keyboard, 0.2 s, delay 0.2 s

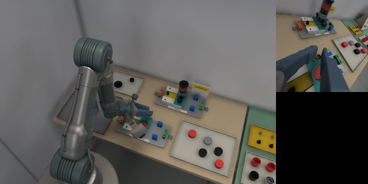R 36 1168 758, 74 61 27, 45 -15 -88, 15. Base. Camera 1261, -2 79 61, 100 2 0

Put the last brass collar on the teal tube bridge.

> a2 f3 s2 x5
